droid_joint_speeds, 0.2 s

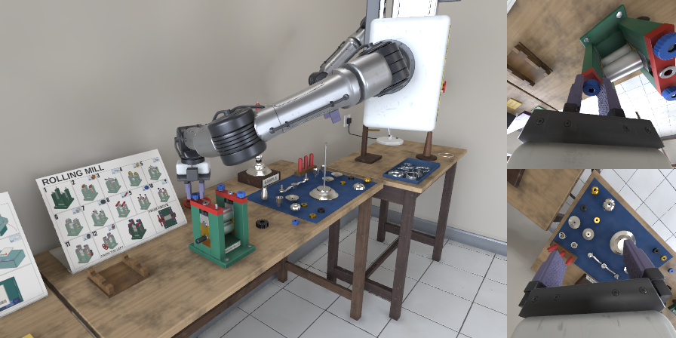R joints -42 121 12 125 96 -71 12, 327 -422 320, -31 -21 -93, -57 82 0, 94. L joints 62 51 -79 91 72 -79 161, 534 322 205, 0 0 -100, -86 -51 0, 26. Torso joints 488. Base. Camera -94 1131 625, 44 -84 -32, -89 -46 -2

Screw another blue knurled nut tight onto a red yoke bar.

[0.00, 0.00, 0.00, 0.00, 0.00, 0.00, 0.00, 0.00, 0.05, 0.00, -0.08, -0.01, 0.03, 0.04, -1.52, 1.00, 0.000, 0.000, 0.000, 0.00]
